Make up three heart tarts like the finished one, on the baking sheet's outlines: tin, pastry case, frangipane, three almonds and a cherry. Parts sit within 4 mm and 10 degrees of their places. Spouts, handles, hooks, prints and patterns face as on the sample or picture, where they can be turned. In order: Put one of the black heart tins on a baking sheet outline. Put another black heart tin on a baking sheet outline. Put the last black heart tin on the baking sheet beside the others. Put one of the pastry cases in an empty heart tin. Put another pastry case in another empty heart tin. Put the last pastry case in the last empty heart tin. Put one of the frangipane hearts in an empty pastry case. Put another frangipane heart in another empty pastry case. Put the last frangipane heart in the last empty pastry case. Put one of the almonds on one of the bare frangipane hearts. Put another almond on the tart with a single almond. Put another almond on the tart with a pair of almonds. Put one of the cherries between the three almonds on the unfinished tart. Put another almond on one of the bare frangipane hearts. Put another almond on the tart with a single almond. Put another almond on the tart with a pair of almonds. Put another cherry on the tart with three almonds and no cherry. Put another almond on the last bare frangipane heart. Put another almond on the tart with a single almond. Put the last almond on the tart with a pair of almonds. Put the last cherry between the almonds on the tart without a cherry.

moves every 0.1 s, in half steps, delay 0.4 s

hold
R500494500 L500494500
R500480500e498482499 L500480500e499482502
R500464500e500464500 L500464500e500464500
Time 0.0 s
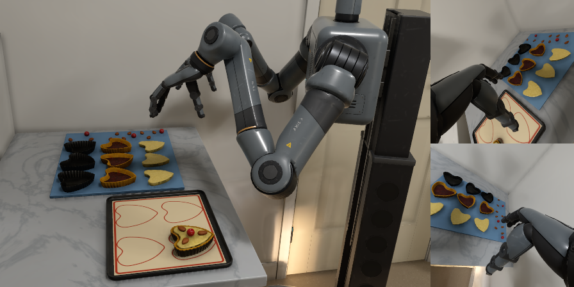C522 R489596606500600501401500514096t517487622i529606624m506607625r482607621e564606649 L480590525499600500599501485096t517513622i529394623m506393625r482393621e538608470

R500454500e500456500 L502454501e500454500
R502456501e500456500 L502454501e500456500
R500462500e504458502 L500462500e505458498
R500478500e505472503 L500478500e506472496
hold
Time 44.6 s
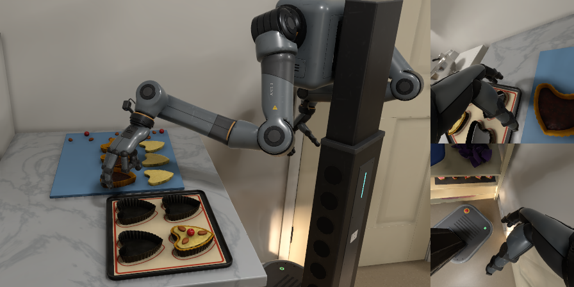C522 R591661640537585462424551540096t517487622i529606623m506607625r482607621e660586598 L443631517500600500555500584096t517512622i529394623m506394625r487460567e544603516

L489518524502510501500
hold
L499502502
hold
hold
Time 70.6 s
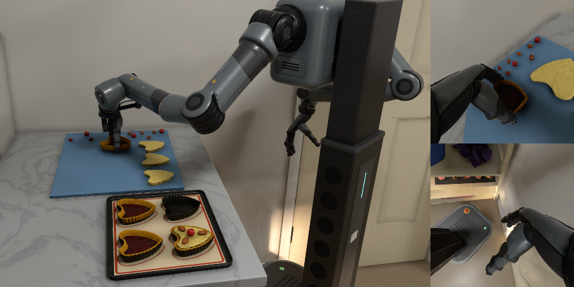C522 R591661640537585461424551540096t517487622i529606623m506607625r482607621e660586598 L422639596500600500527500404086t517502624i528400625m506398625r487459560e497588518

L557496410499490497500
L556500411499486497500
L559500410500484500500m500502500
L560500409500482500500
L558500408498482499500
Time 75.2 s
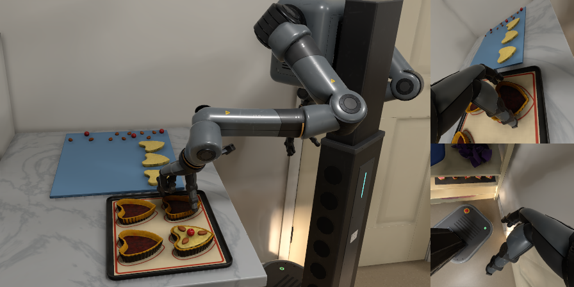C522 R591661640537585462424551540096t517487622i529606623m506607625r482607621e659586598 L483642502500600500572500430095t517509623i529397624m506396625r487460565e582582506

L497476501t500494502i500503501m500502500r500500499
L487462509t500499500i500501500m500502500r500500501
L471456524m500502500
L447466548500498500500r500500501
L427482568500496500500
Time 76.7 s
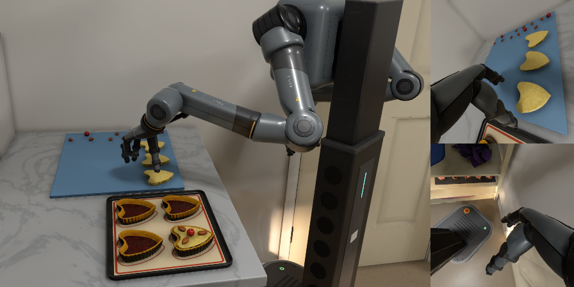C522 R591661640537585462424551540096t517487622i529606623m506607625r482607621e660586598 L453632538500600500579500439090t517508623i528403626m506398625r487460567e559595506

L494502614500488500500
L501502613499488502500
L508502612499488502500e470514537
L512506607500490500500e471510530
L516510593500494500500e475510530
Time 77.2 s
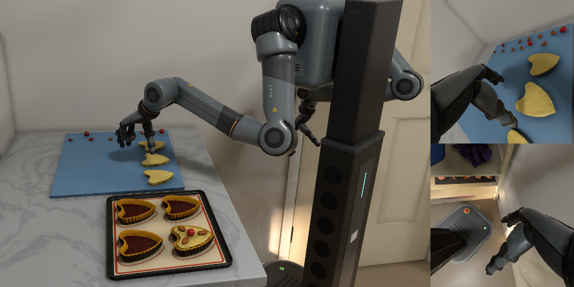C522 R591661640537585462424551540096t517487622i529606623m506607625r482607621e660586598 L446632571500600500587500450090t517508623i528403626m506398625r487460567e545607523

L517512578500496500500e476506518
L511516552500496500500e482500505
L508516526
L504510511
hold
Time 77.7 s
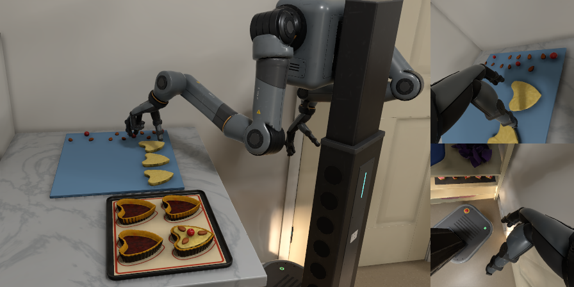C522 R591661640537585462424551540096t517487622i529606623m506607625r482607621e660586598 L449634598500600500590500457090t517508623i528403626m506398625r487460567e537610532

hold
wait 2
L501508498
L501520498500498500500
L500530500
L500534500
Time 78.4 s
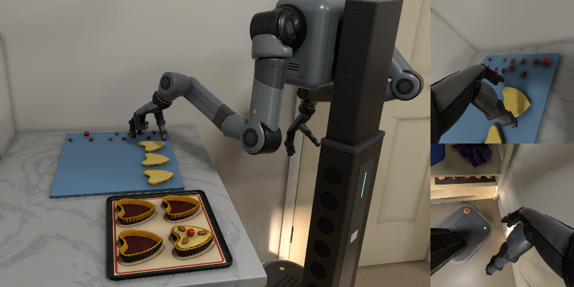C522 R591661640537585462424551540096t517487622i529606623m506607625r482607621e659586598 L450636601500600500591500458090t517508623i528403626m506398625r487460567e537610532

L500530500
L500520500
L500508500
hold
hold
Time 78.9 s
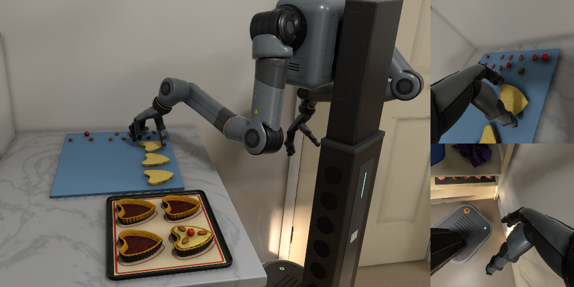C522 R591661640537585462424551540096t517487622i529606623m506607625r482607621e659586598 L450643601500600500591500459090t517508623i528403626m506398625r487460567e538610532

Lt500493501i500499499m500505500
Li500499499
Lt500494500i500499498m500505500
Lt500501500i501494498m500505500
Li501493498m500505500
Lt500503500m500505500
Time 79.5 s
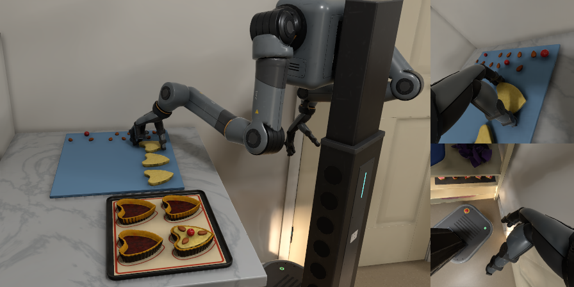C522 R591661640537585462424551540096t517487622i529606623m506607625r482607621e659586598 L450645601500600500591500459083t517503624i528405627m506402625r487460567e539610532

Lm500505500
Lm500505500
Lm500505500
Lm500505500
Lm500505500
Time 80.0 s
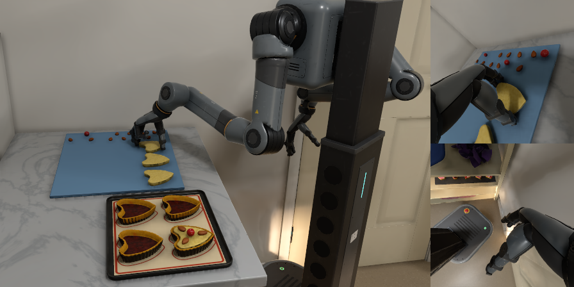C522 R591661640537585462424551540096t517487622i529606623m506607625r482607621e659586598 L450645601500600500591500459085t517505624i529397624m506409625r487460567e539610532

Lm500505500
Lm500505500
Lm500505500
Lm500505500
Lm500505500
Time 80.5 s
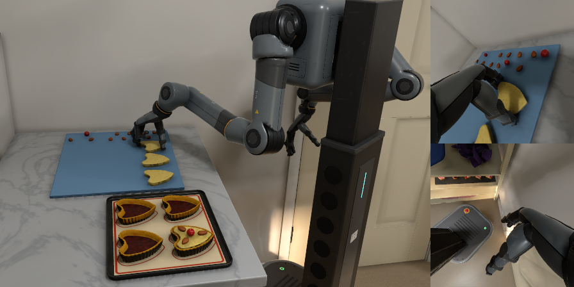C522 R591661640537585462424551540096t517487622i529606623m506607625r482607621e659586598 L450645601500600500591500459082t517505624i529397625m506415625r487460567e539610532

Lm500505500
Lm500505500
Lm500505500
Lm500505500
Lm500505500
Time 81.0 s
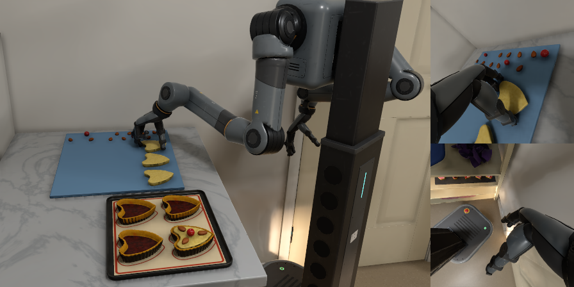C522 R591661640537585462424551540096t517487622i529606623m506607625r482607621e659586598 L450645601500600500591500459078t517505624i529397625m506423625r487460567e539610532

Lm500506500
Lm500506500
Lm500506500
Lm500506500
Lm500506500
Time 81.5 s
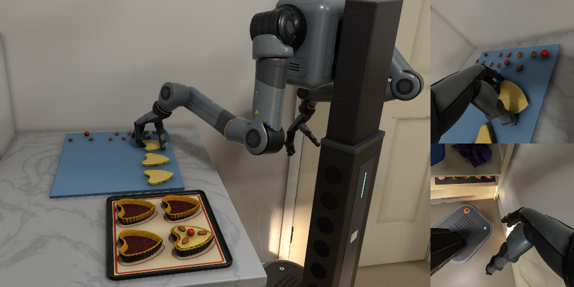C522 R591661640537585462424551540096t517487622i529606623m506607625r482607621e659586598 L450645601500600500591500459074t517505624i529397625m506430625r487460567e539610532

Lm500506500
Lm500506499
Lt500499500i500502500m500502499
Lt500493501i500504501m500502498r500500498
Lr500500497
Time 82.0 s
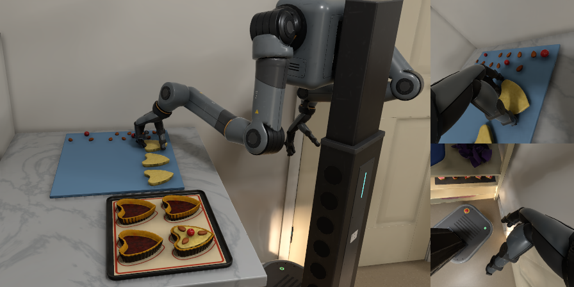C522 R591661640537585462424551540096t517487622i529606623m506607625r482607621e659586598 L450645601500600500591500459070t517505624i529397625m506440625r487460567e539610532

Lm500503499r500500497
Lr500500497
Lr500500497
Lm500505498r500500497
hold
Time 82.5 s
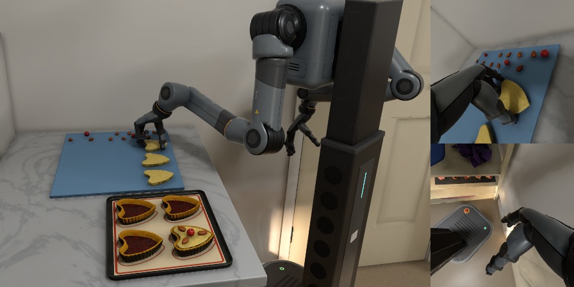C522 R591661640537585462424551540096t517487622i529606623m506607625r482607621e659586598 L450645601500600500591500459066t517503624i528401625m506440625r487459565e539610532

Li500501500r500499498
hold
hold
hold
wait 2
L500490500
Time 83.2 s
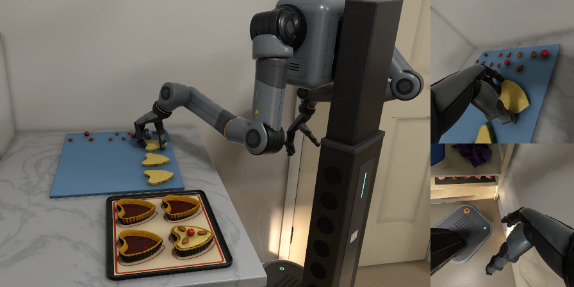C522 R591661640537585462424551540096t517487622i529606623m506607625r482607621e659586598 L450645601500600500591500459064t517502624i528402625m506441625r487458560e539610532

L501478498
L498458495
L496442485
L488446455t499497500m500502499
L481458421500502500500
L480476400t500498500m500501500
L482488395500502500500i500501500
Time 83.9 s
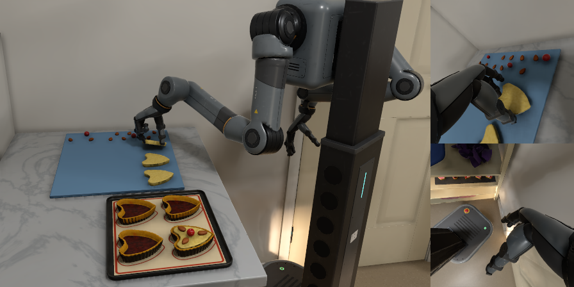C522 R591661640537585461424551540096t517487622i529606623m506607625r482607621e659586598 L449636600500600500591500459062t517501624i528402625m506443624r487458560e537610532

L488496415500502500500t500499499i500502499m500503501r500501507
L496498456t500499499i500502499m500503501
Lt500498499i500502499m500504500
Lt500495500i500504500m500502500
L500500500500500500500t500493500i499505500
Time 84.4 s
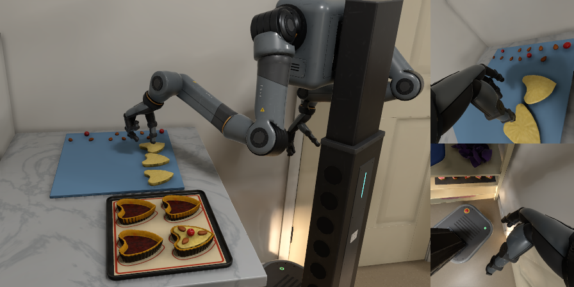C522 R591661640537585462424551540096t517487622i529606623m506607625r482607621e659586598 L445630576500600500590500457056t517498624i528403625m506445624r487459561e540605519

Lt500493500i499506500
Lt500498500i499508500m500475501
Lt500506500i500501500m500462500
Lt500513500i501492500m500467500
Lt500516500i501485500m500473499
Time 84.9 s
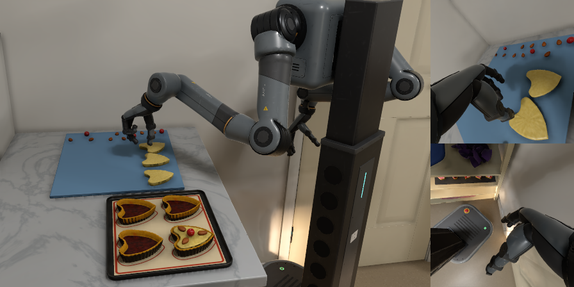C522 R591661640537585462424551540096t517487622i529606623m506607625r482607621e659586598 L445630575500600500590500457045t517491623i528410625m506448624r487459567e541605519

Lt500512500i501489500m500483499
hold
Li500499500
hold
hold
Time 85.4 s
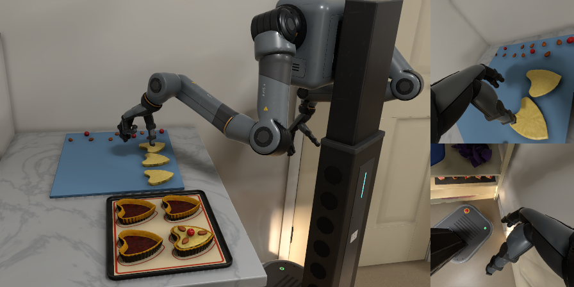C522 R591661640537585461424551540096t517487622i529606623m506607625r482607621e659586598 L445630575500600500590500457085t517505624i528401625m506405625r487459567e541605519

hold
L503500508500498500500
L505502518500496500500
L508504535500494500500
L512506550500490500500
L516512565500488500500
L519516573500488500500
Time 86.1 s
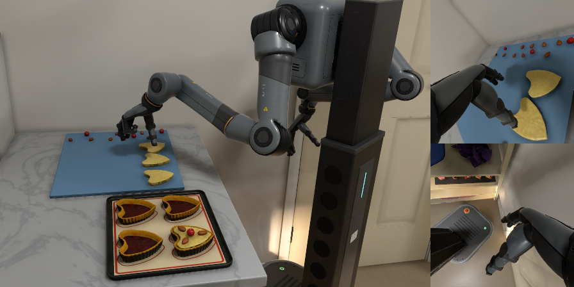C522 R591661640537585462424551540096t517487622i529606623m506607625r482607621e659586598 L445630576500600500591500458093t517508623i529399625m506399624r487459567e541605519

L518518566500488500500
L515518553500490500500e494508523
L510516535500492500500e486500502
L504512520500494500500e487498494
L503506508
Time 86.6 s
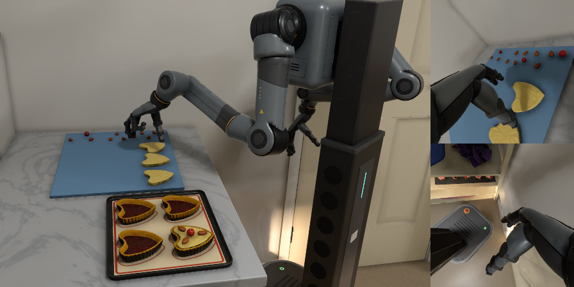C522 R591661640537585462424551540096t517487622i529606623m506607625r482607621e659586598 L450634593500600500595500468093t517508623i529399625m506399624r487459567e541609531

hold
hold
hold
hold
hold
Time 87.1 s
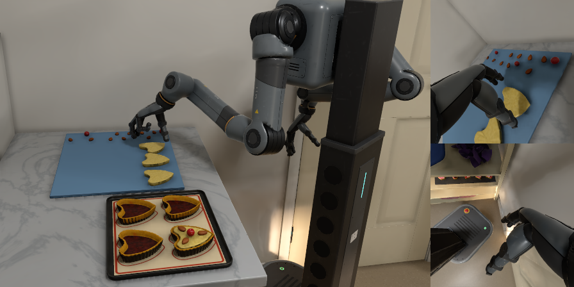C522 R591661640537585462424551540096t517487622i529606623m506607625r482607621e659586598 L451636598500600500596500473093t517508623i529399625m506399624r487459567e539610531

L498510499
L498520499
L501530498
L501534498
L501530498
L500518500
